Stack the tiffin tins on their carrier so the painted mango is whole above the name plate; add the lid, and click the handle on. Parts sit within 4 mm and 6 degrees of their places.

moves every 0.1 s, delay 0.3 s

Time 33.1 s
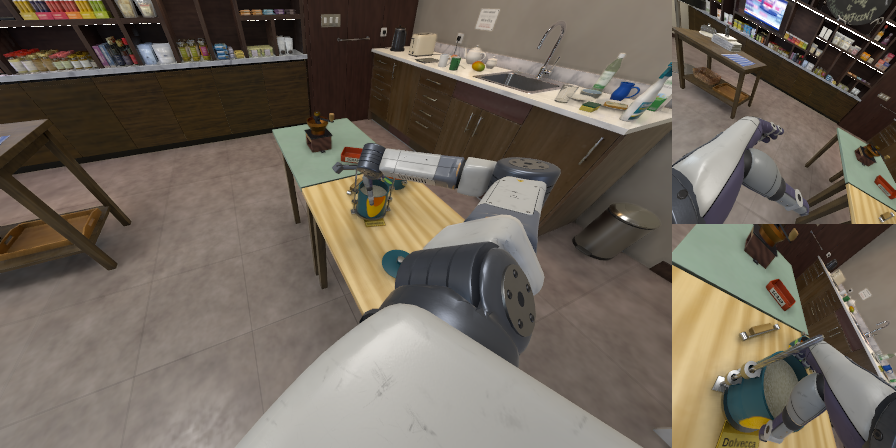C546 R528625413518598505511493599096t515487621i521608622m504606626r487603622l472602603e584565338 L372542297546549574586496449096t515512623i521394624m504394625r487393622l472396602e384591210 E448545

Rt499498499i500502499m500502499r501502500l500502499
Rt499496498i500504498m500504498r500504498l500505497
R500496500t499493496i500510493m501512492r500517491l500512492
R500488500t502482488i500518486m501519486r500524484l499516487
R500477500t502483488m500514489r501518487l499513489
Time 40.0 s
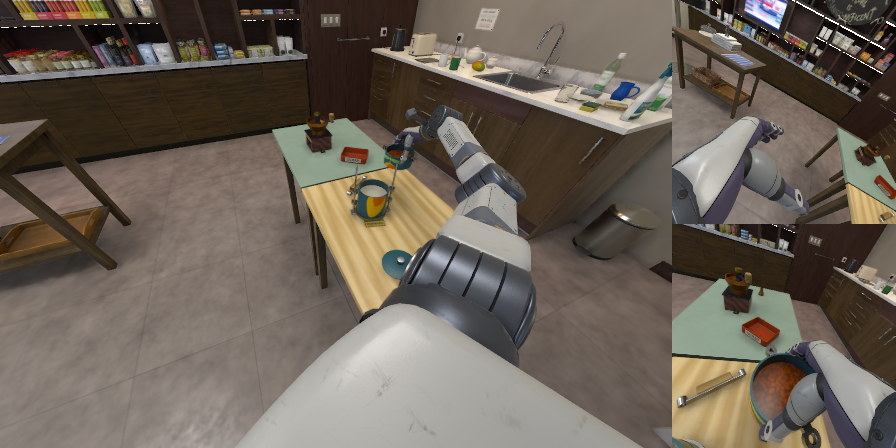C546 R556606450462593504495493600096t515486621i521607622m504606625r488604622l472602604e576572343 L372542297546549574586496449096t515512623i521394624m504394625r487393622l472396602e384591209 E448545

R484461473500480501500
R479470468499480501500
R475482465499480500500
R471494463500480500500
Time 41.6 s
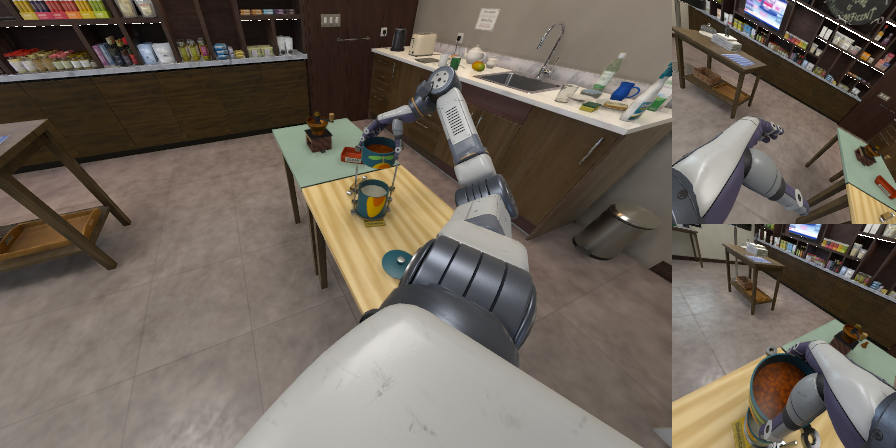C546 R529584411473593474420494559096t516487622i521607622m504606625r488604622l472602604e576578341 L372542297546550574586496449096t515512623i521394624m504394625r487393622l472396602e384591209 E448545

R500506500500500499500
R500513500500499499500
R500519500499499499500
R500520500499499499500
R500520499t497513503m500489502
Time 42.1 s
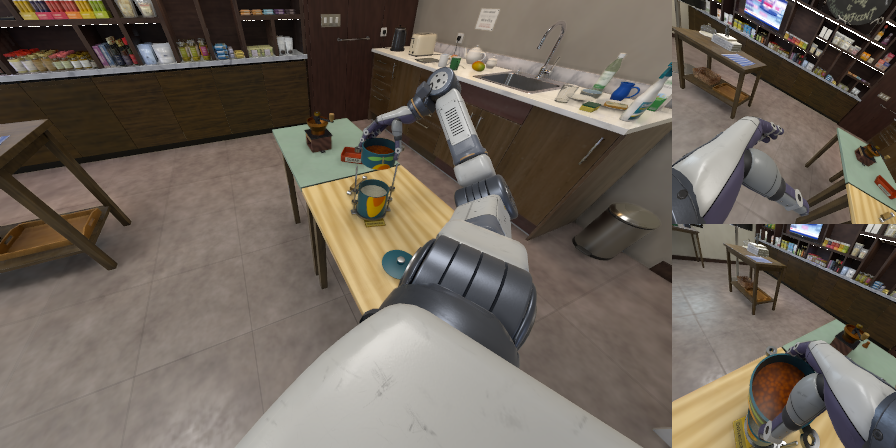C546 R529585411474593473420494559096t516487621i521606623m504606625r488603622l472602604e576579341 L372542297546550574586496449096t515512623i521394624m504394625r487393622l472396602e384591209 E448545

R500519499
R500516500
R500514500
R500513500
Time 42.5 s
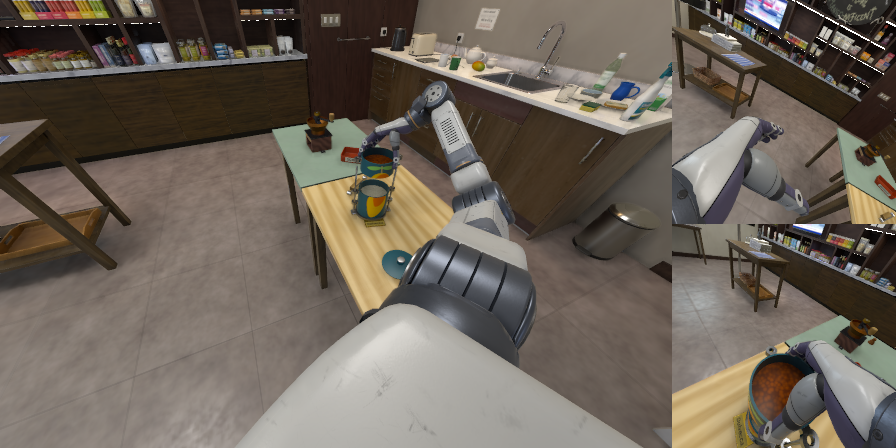C546 R529593411475593472419496558096t515486621i521606623m504605626r488603622l472602604e575582340 L372542297546550574586496449096t515512623i521394624m504394625r487393622l472396602e384591209 E448545

R500514500
R500516500
R500517499
R500518499
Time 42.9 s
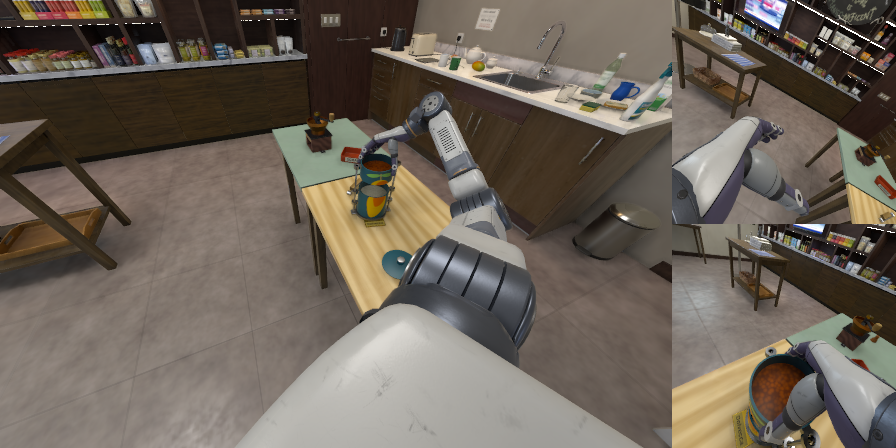C546 R529599411475593472419496558096t514485621i521606623m504605626r488603622l472602604e575585338 L372542297546550574586496449096t515512623i521394624m504394625r487393622l472396602e384591209 E448545

R500519499
R500518500t501515503i499491503r500495501
R500514500
R500509500e502501497
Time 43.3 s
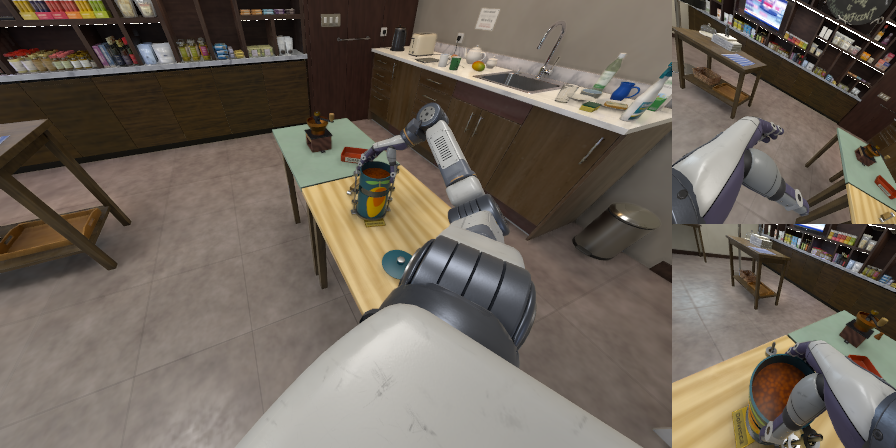C546 R529607411475593472419496558096t514486621i521606623m504605626r488603622l472602604e574589337 L372542297546550574586496449096t515512623i521394624m504394625r487393622l472396602e384591209 E448545

R500505499
hold
hold
hold
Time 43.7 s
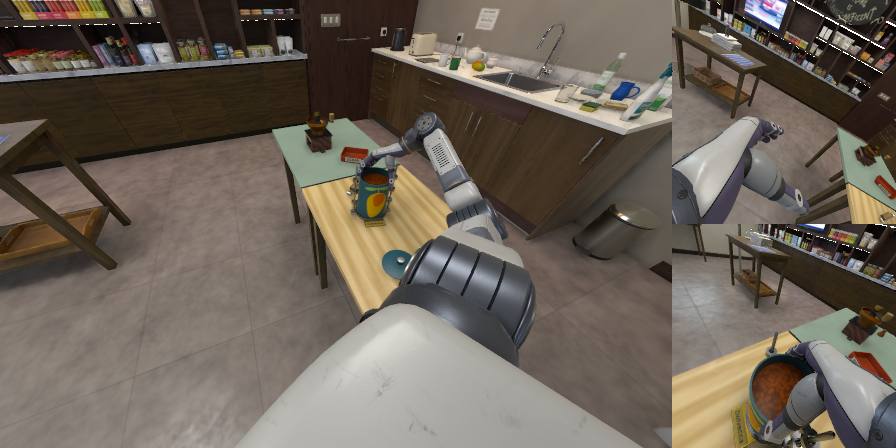C546 R529612411475593472419496558096t515487621i521607623m504606626r487603622l472602604e574591336 L372543297546550574586496449096t515512623i521394624m504394625r487393622l472396602e384591209 E448545

hold
Rt500511502i500492502m500492500r501496501
Rt500503501i500497501m500497500r500499500
Rt500499499i500501499m500501499r500501500l500501500
R500498500t500496498i500503498m500503499r500503499l500502499
R500493500t500495498i500505497m500505498r500505498l500504498
R500484500t502486493i500517488m500518488r501517489l499519485
R500474500t503481488i500519487m500520485r501520486l498521482
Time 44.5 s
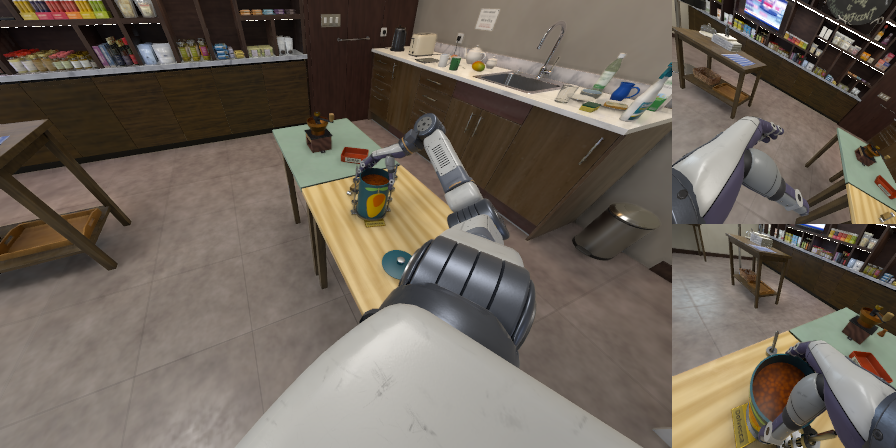C546 R529612411475593472419496558096t515484620i521609622m504608625r487605622l472602604e575591336 L372543297546550574586496449096t515512623i521394624m504394625r487393622l472396602e384591209 E448545

R500465500t501485489i500514490m500514489
R500457500t498493492i500507495m500508493r500509494
R500456500t498498497i500502498r500506495l499503496
R500463500
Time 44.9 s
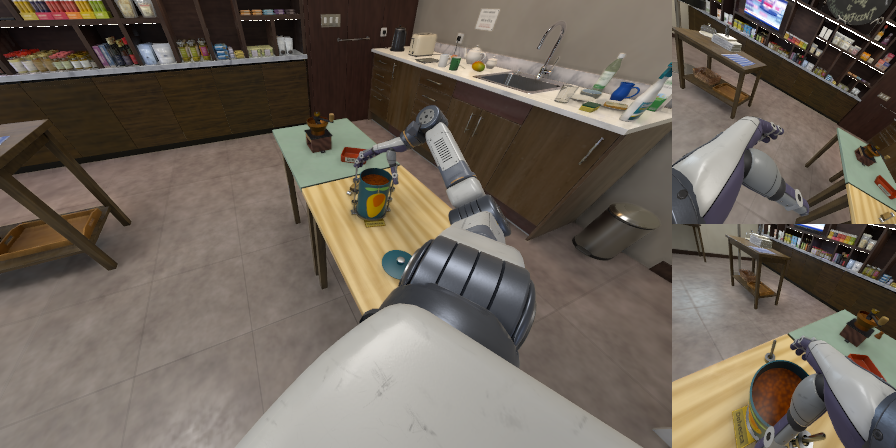C546 R529605411475593472419496558096t517468612i521626610m504626613r488623611l471620589e575589337 L372543297546550574586496449096t515512623i521394624m504394625r487393622l472396602e384591209 E448545

R500475500
R500488500t500500499
hold
hold
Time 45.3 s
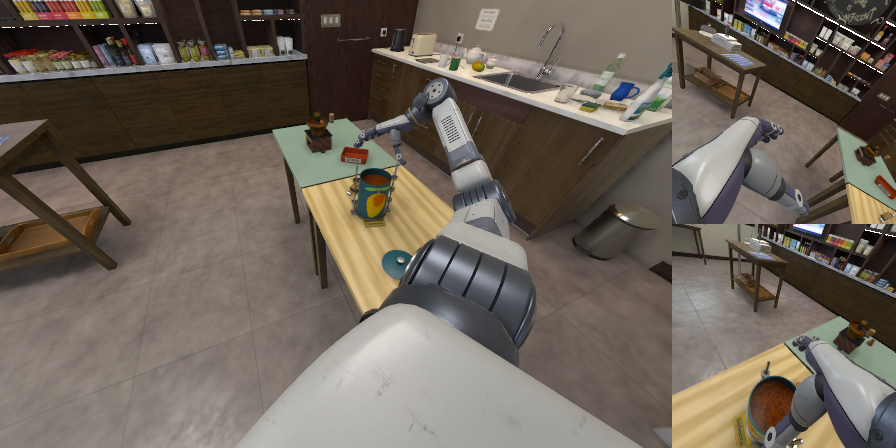C546 R529589411475593472419496558096t515464607i521629607m503631608r488630605l470623586e575581340 L372543297546549574586496449096t515512623i521394624m504394625r487393622l472396602e384591209 E448545

hold
Rt500502502i499497503m500492503r500499501
Rt502508508i497490509m500461507r499482508l500494506
Rt500516514i496484513m501428490r500435504l503460520
Rt499519513i495476514m502427467r501418477l507426504
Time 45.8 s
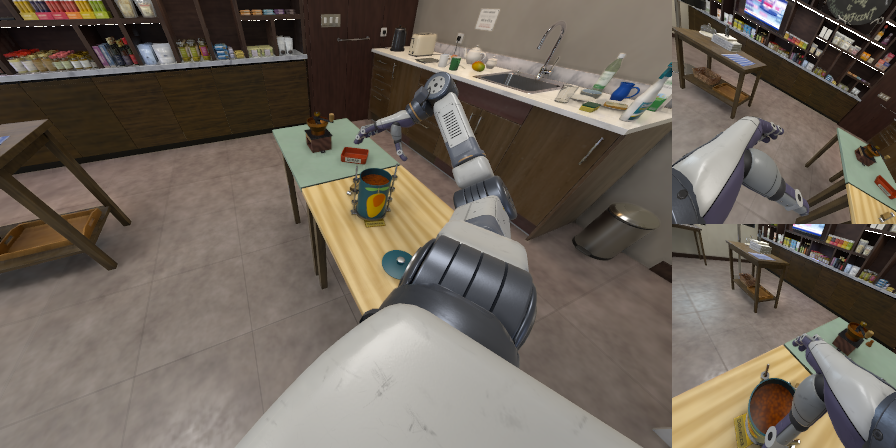C546 R529587411475593472419496558096t515464606i521629607m503630608r488631604l470623586e575579341 L372543297546550574586496449096t515512623i521394624m504394625r487393622l472396602e384591209 E448545

Rt500516509i497484509m503454460r502435453l508426468
Rt500510504i499492504r502472459l505459456
Rm501496491r501494481l501490469
Rm500499498l500500490
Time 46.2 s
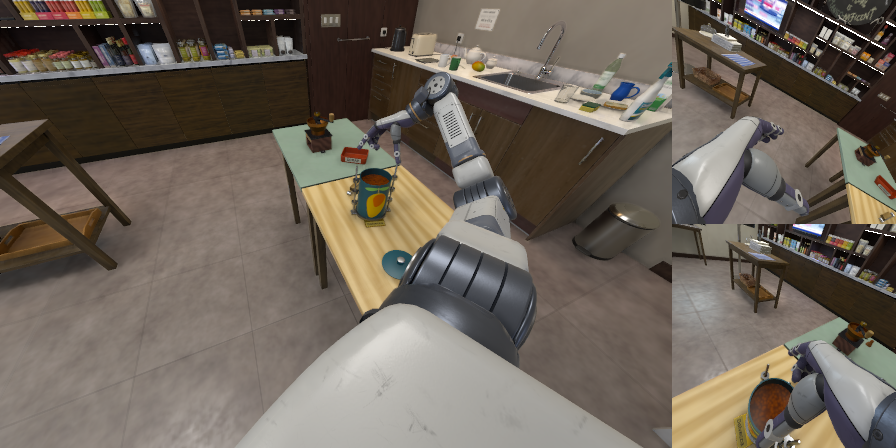C546 R529587411475593472419496558085t515481620i516609622m505552591r488554597l475563602e575579341 L372543297546550574586496449096t515512623i521394624m504394625r487393622l472396602e384591209 E448545

R500501499t499510501i499495501r500500498l501500496
R502503494502498498500t499517501i499483501
R503507487504495497500t500515501i500484501
R505511478507492496500t500513500i500487500
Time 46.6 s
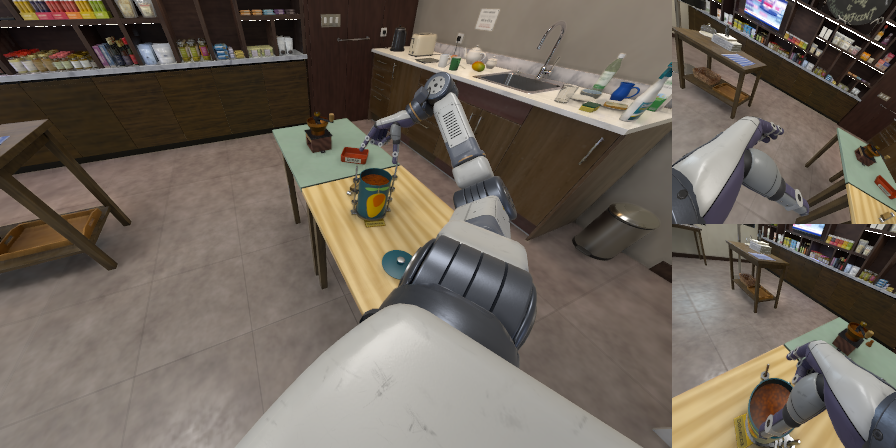C546 R529587411475593472419496558071t515489623i516605624m506543575r490540567l478539561e575579341 L372543297546550574586496449096t515512623i521394624m504394625r487393622l472396602e384591209 E448545

R507514472509489494500t500504500i500497500
R508516467511487493500t500512500i500489500m500500498r500500499l500500499
R508517465512486494500t500504500i500497500m500500499r501500500l501500500e509527476
R509519464512486494500t501512500i501489500m500500498r500500499l500500499e514523471
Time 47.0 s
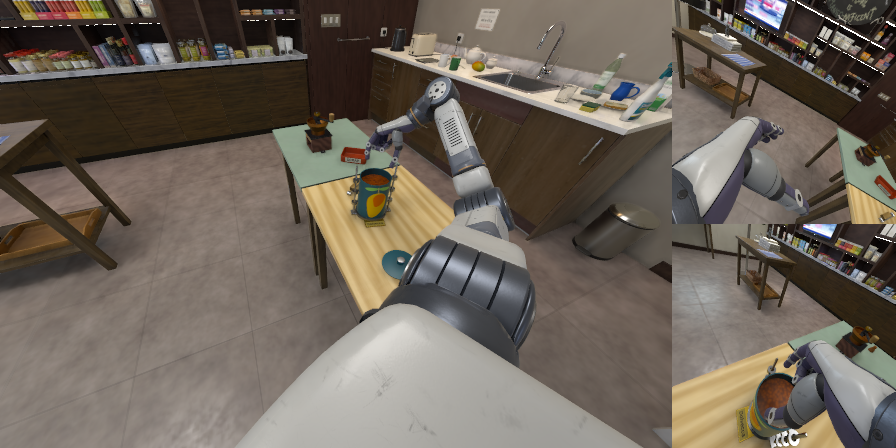C546 R531590405481595477414495552043t515507624i515587625m506543575r490540566l479539560e576584338 L372543297546550574586496449096t515512623i521394624m504394625r487393622l472396602e384591209 E448545

R509519464512486495500t500498500i500499500m500500501r500500501l500500501e517519468
R509518464513486495500t500498500i500501500e519515464
R509519464513485496500e517516462
R509519464513485497500e515517460
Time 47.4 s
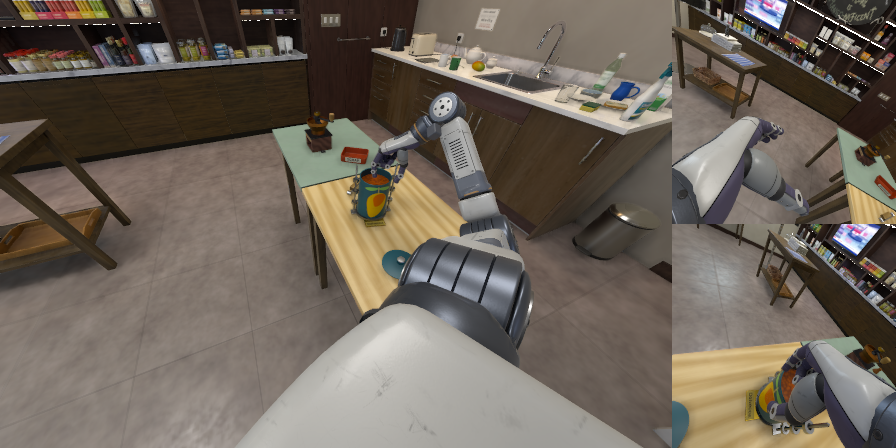C546 R534597392493599491406496534030t515516624i515578625m506543573r490540565l479539559e580595328 L372542297546549574586496449096t515512623i521394624m504394625r487393622l472396602e384591209 E448545

R510520464513486498500e515515457
R510520464514486498500e512516454
R510520464514486499500e506518453
R510521465514486500500e498522453
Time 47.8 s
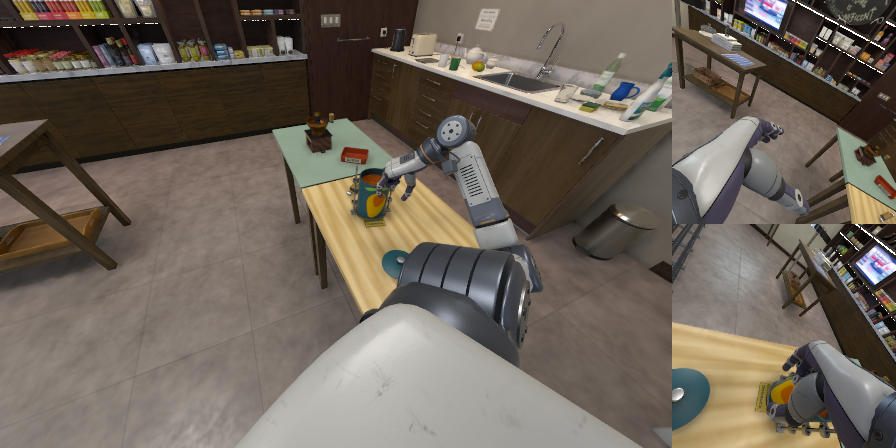C546 R538605378498600509401497514035t515512624i515581625m506543574r490540566l478539560e586602314 L372543297546549574586496449096t515512623i521394624m504394625r487393622l472396602e384591209 E448545

R510522466513486500500
R510523467513486501500
R510524467513485501500
R510526468513486502500
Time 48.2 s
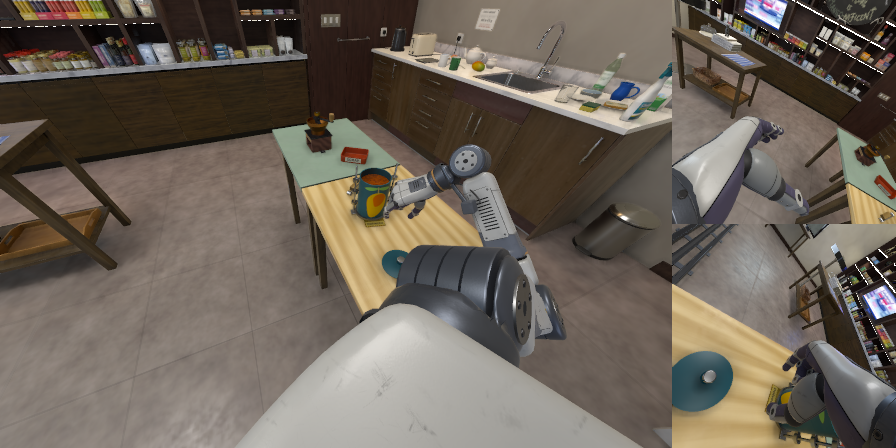C546 R542613365496596528400497495035t515512624i515581625m506543574r490540566l478539560e589609295 L372542297546549574586496449096t515512623i521394624m504394625r487393622l472396602e384591209 E448545

R509525470513486502500
R508524474512488503500
R507520479510490503500e492501463
R505515486507493502500e499495473
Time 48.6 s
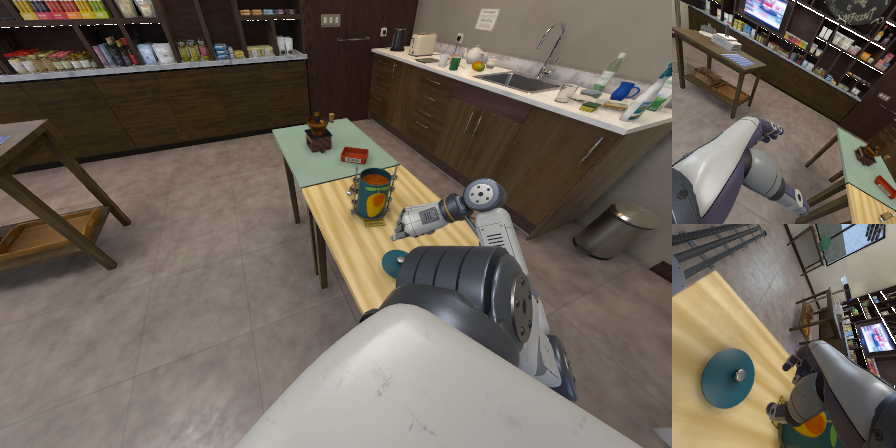C546 R546623351486588545404498473035t515512624i515581625m506543574r490540566l478539560e583618270 L372542297546549574586496449096t515512623i521394624m504394625r487393622l472396602e384591209 E448545

R503510491504495501500e504492482
R502506495502497501500e502495491
hold
R500501499500499500500
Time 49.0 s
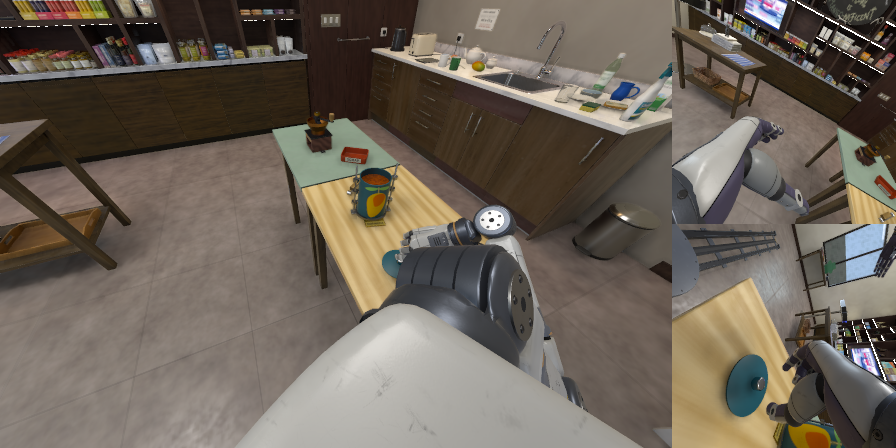C546 R548629345478582553407499463035t515512624i515581625m506543574r490540566l478539560e581617258 L372542297546549574586496449096t515512623i521394624m504394625r487393622l472396602e384591210 E448545

hold
R500500500
hold
hold
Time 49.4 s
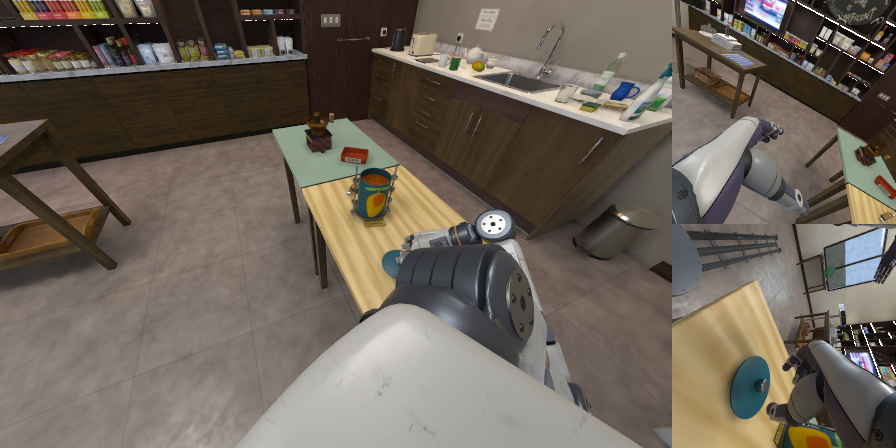C546 R548630344477582553408499461035t515512624i515581625m506543574r490540566l478539560e582616257 L372542297546550574586496449096t515512623i521394624m504394625r487393622l472396602e384591209 E448545

R499506502t500505500i500495500
R497512504
R496518505t500505500i500495500
R496520506t500504500i500495500
R497520506t500504500i500495500
R497517505500500501500t500504500i500495500
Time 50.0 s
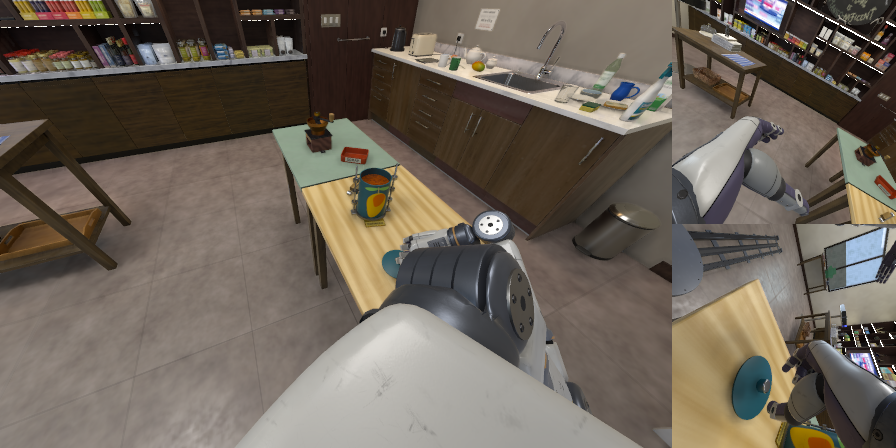C546 R548632345477582553408499461030t515516624i515578625m506543574r490540566l478539560e581617257 L372542297546549574586496449096t515512623i521394624m504394625r487393622l472396602e384591209 E448545

R498512504t500504500i500495500
R499507502t500504500i500495500
R500503501t500504500i500495500
Rt500505500i500495500
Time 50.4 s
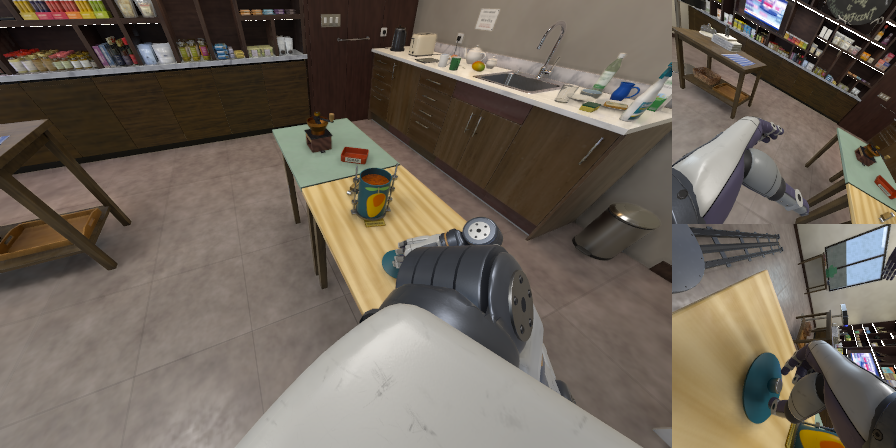C546 R546640348476582553408498461022t515521625i515572625m506543574r490540566l478539560e578619258 L372542297546550574586496449096t515512623i521394624m504394625r487393622l472396602e384591209 E448545

Rt500505500i500495500
R500500500t500505500i500495500
Rt499505500i500495500
Rt500501499i500498499
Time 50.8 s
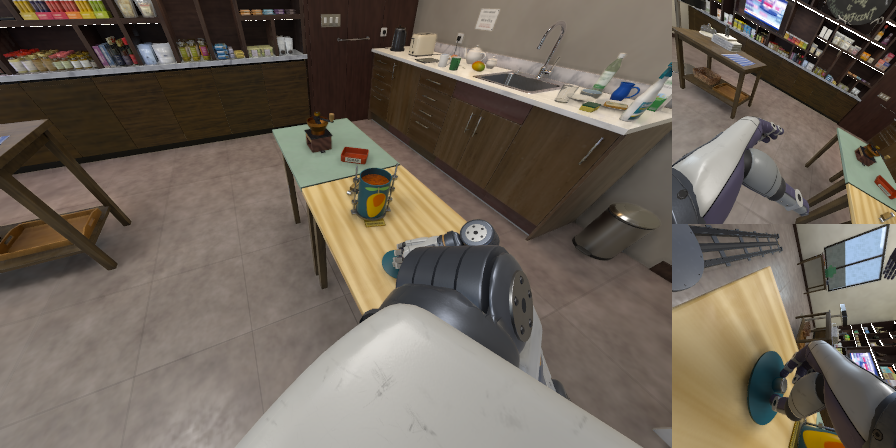C546 R546642348476582553408498461015t515525625i515567625m506543574r490540566l478539560e578620258 L372542297546550574586496449096t515512623i521394624m504394625r487393622l472396602e384591209 E448545

Rt500508498i501492498m500500499r500500499l501500499
Rt501515495i502485495m500500497r500500497l501500497
Rt502519494i503482494
Rm500500497r500500497l501500497
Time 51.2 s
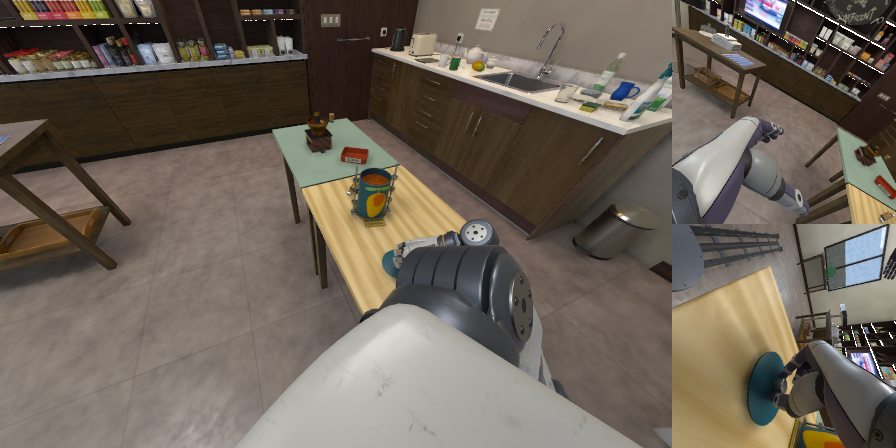C546 R546642348476582553408498461010t515528625i515564626m506543574r490540566l478539560e578620258 L372542297546550574586496449096t515512623i521394624m504394625r487393622l472396602e384591209 E448545

R500500500t502519494i503482493m500500497r500500497l501500497
Rm500500497
Rm500500497r500500497l500500498
R500497500i503482494m500500497r500500497l500500498
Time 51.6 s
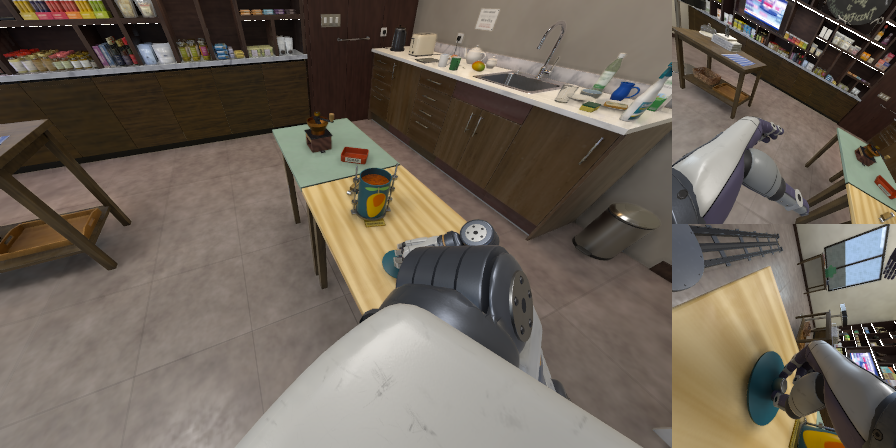C546 R546642348476582553408498461008t516530624i516562625m506543571r490540563l479539557e578620258 L372542297546550574586496449096t515512623i521394624m504394625r487393622l472396602e384591209 E448545

R500490500
R500481500500501500500m500500497r500501498l500501498
R500473500500503500500
R499466501500506500500
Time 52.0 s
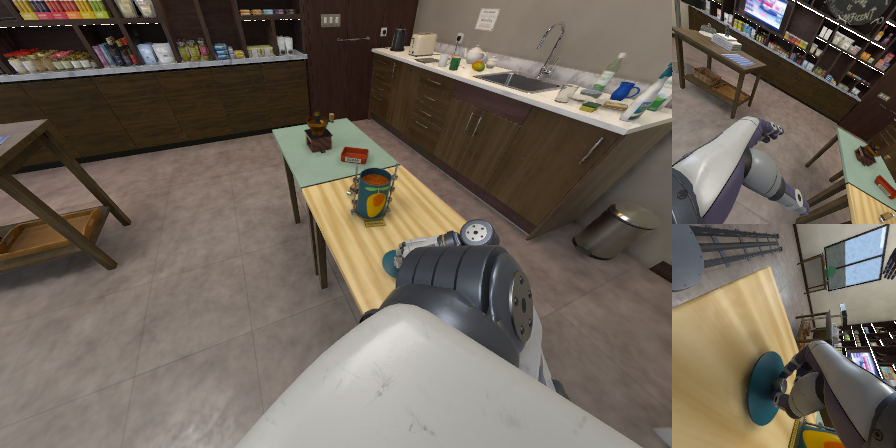C546 R546641348476582553408498461008t516530624i515562625m506544567r490540559l479539554e578620258 L372542297546550574586496449096t515512623i521394624m504394625r487393622l472396602e384591209 E448545

R498458502500511500500m500501498r500501499l500501499
R497452503500515500500
R497448504500518500500e508495510
R497447506500519500500r499501499l500501499e511494517
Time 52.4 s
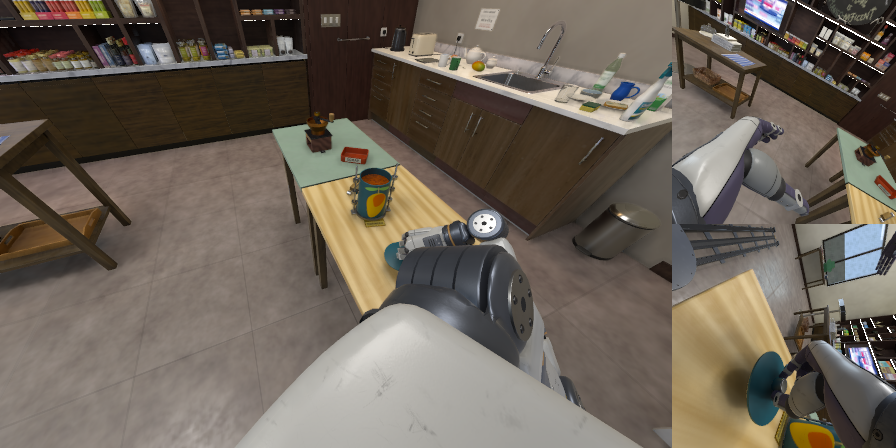C546 R546628348481582554405498469009t516530624i515562625m506544564r490541558l478541552e581617259 L372542297546550574586496449096t515512623i521394624m504394625r487393622l472396602e384591209 E448545

R496446508500521500500
R495446512500521500500
R494448516500521500500r500501499
R493451521500520500500
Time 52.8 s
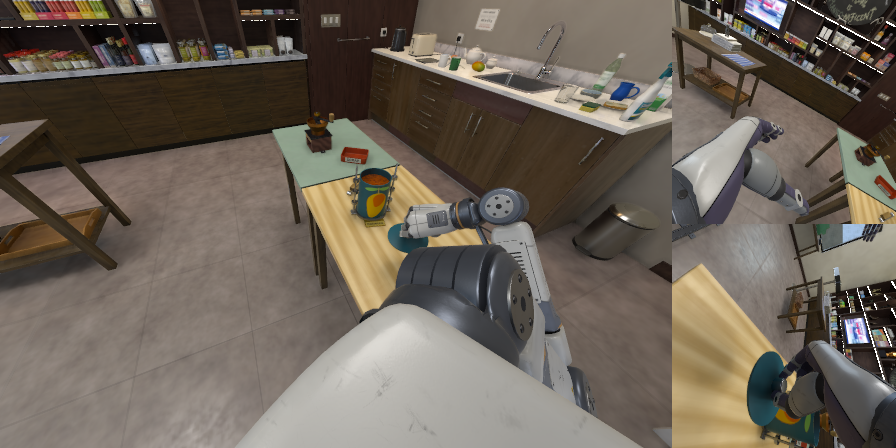C546 R545609350493582557400498490009t516530624i515562625m506545563r490542557l478542551e584616263 L372542297546549574586496449096t515512623i521394624m504394625r487393622l472396602e384591209 E448545

R491454527500521500500
R489461534500521501500
R487469542500521501500
R486481548500520500500
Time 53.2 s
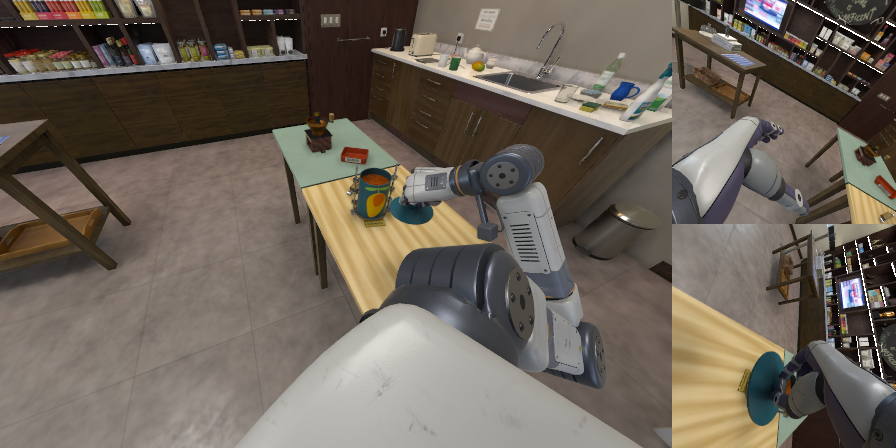C546 R544589357510582556402499518009t516530624i515562625m506545563r490542556l478542551e593607279 L372542297546549574586496449096t515512623i521394624m504394625r487393622l472396602e384591209 E448545

R485491552501520500500
R485499554501521500500
R485504553501521500500
R485508553500521500500
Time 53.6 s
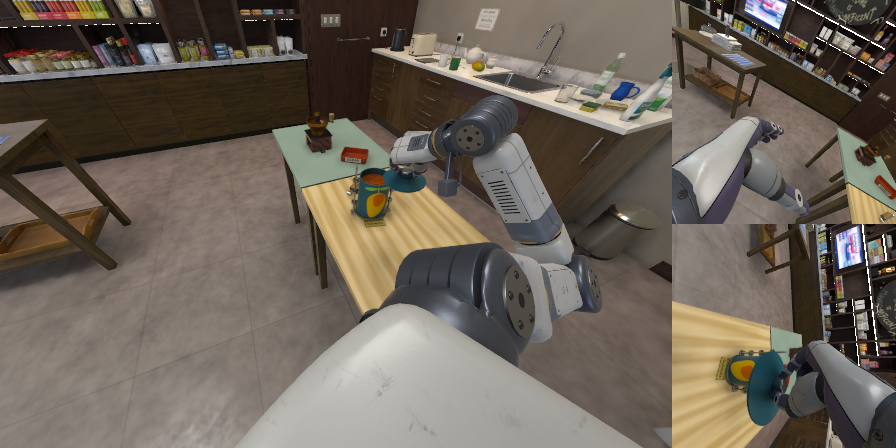C546 R539578374525582551411499545009t516530624i515562625m506545563r490543556l478542551e598593302 L372542297545550574586496449096t515512623i521394624m504394625r487393622l472396602e384591209 E448545

R486511553500520500500
R487514549500519500500
R490516542501517500500
R492515532501513500500
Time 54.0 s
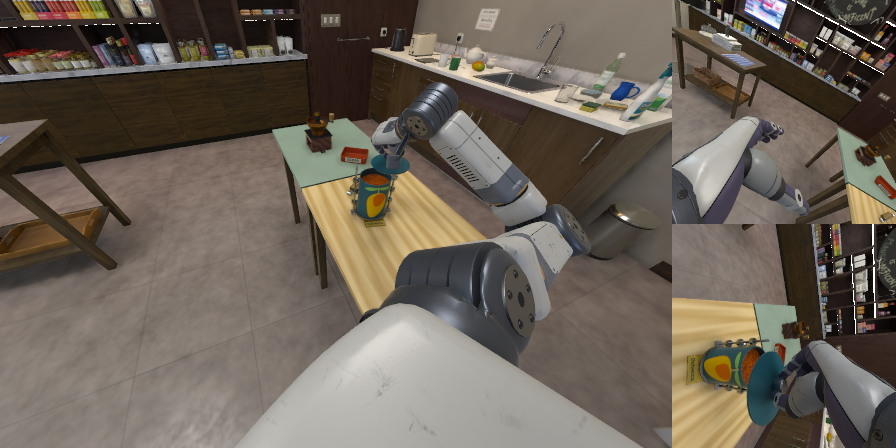C546 R533580397539582541429499570009t516530624i515562625m506545563r490543556l478542551e593578323 L372542297545550574586496449096t515512623i521394624m504394625r487393622l472396602e384591209 E448545

R496512521500509500500
R498508512500506500500e494496508
R499505506
hold
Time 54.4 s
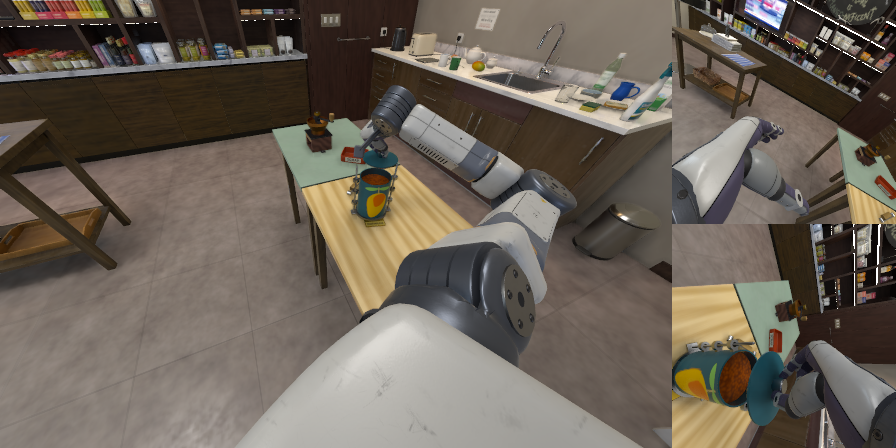C546 R530585409546582534443498582009t516530624i515562625m506545563r490543556l478542551e589570331 L372542297545550574586496449096t515512623i521394624m504394625r487393622l472396602e384591209 E448545

R500501501
hold
hold
R500500499
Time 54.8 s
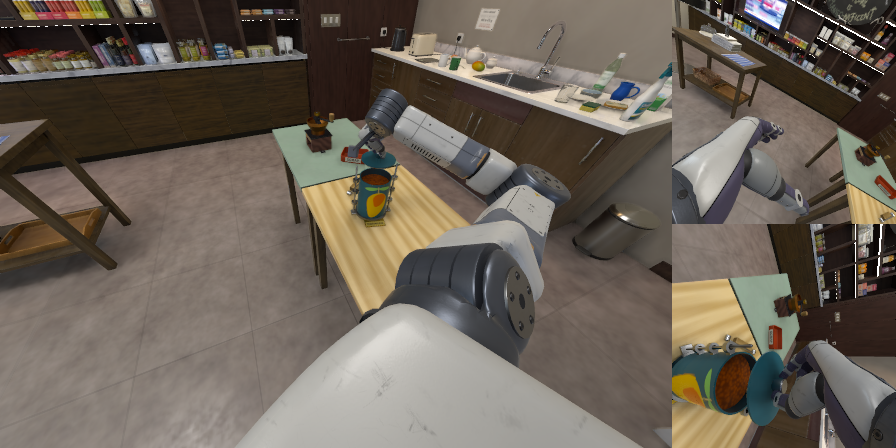C546 R529587412547582532446498584009t516530624i515562625m506545563r490543556l478542551e587569334 L372542297546550574586496449096t515512623i521394624m504394625r487393622l472396602e384591209 E448545

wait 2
R500508500
R500516500501500499500
R500522500
R500522500
R500521500
